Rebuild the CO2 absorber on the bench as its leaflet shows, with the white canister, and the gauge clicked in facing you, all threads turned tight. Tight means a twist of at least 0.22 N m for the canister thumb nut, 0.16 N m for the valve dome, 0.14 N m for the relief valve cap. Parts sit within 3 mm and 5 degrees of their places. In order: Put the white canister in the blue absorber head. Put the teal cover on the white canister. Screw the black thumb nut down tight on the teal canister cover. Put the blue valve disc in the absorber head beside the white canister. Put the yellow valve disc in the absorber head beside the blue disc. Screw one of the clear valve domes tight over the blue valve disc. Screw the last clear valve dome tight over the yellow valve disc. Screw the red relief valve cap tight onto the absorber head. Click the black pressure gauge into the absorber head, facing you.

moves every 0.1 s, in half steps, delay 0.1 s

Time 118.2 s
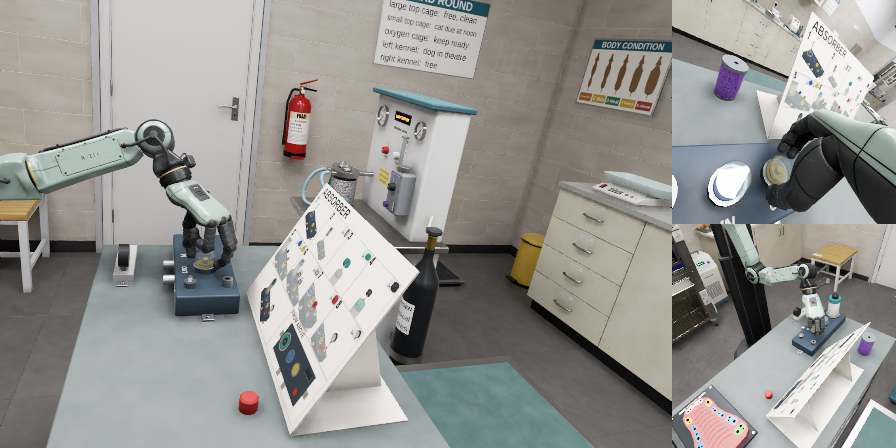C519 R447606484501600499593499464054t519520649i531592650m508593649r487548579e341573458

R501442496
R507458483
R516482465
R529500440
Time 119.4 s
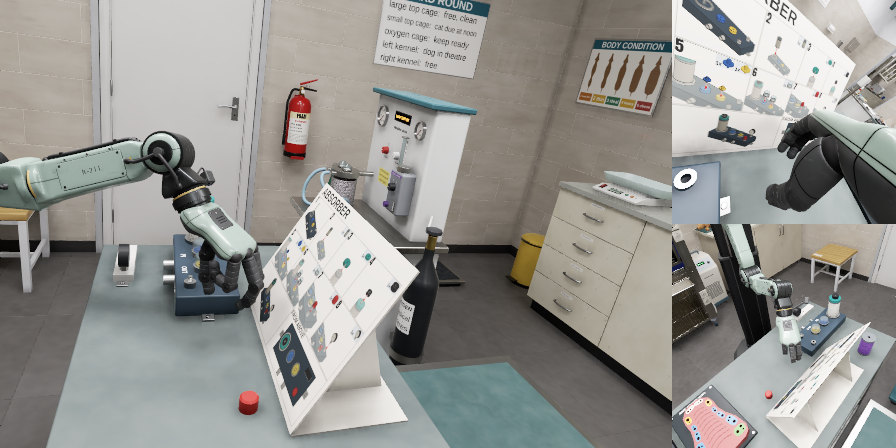C519 R470605433499600500593501462054t519520649i531592650m508593649r487548579e357568443

R553518383
R553520383500502497500
R550518388
R542516405
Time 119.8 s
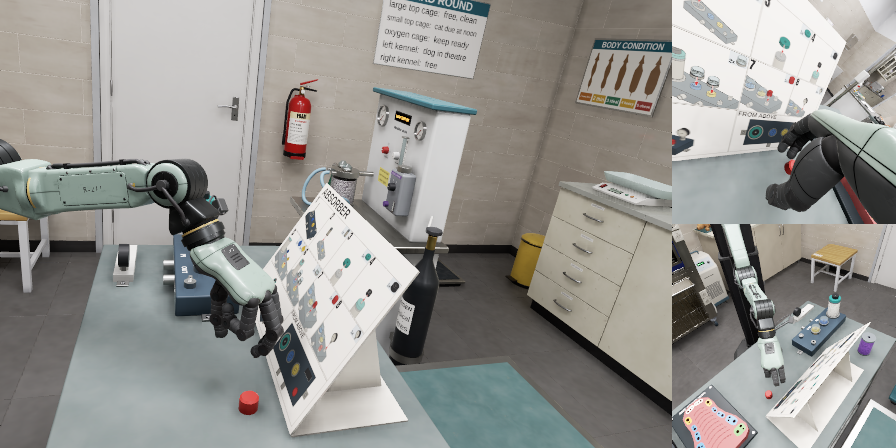C519 R482609407499600500592501461054t519520649i531592650m508593649r487548579e369560432

R533514428498502499500
R522518457
R513522479
R504516495
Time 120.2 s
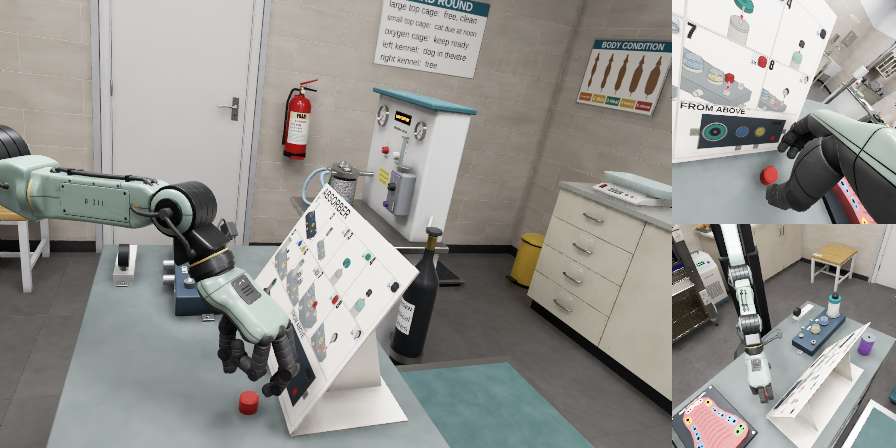C519 R487613396499600500592501461054t519520649i531592650m508593649r487548579e374555427

hold
hold
hold
R502510501t500502500i500499500m500499500
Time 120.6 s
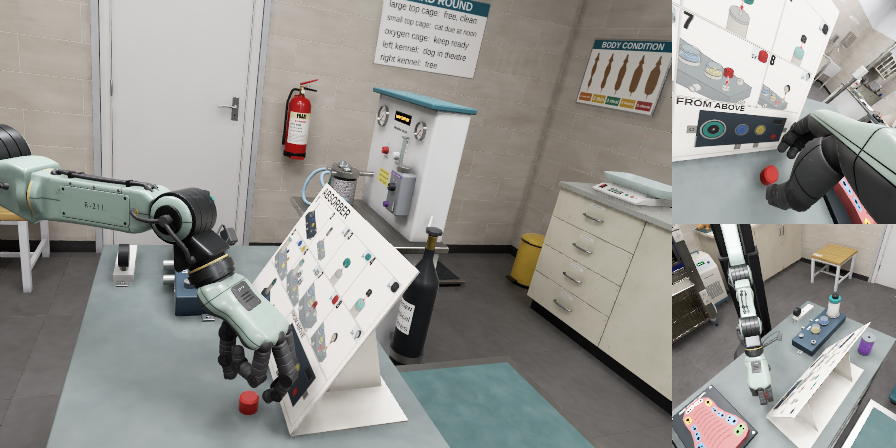C519 R487614396500600500592500461054t519520649i531592650m508593649r487548579e375554427

R500520503t500505500i500495500m500496500
R499530502t500505500
R499536502t500504500i500496500m500496500
R500532500t500507499i499497500m500497500
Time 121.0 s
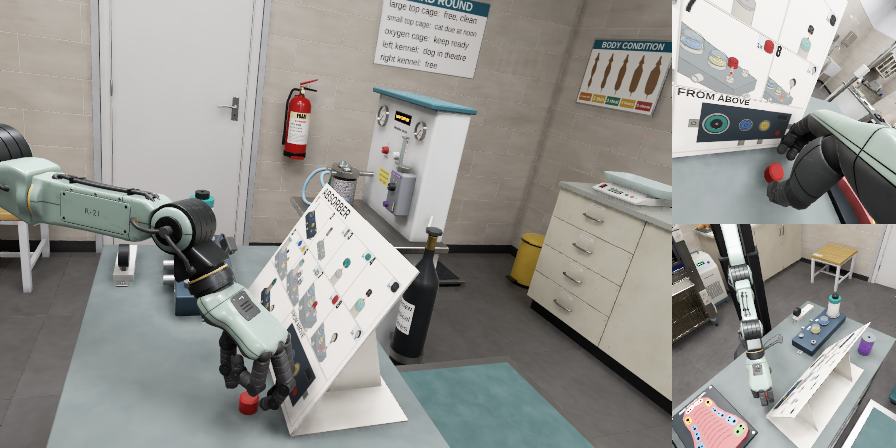C519 R487619396500600500592500461046t520524649i531588650m508589649r487548579e375554427

R500522500500500497500t500501500i500499500m500499500
R498512499t500504499i500498500m500498500
R497504500500500500500t500498500i500501500m500499500
hold
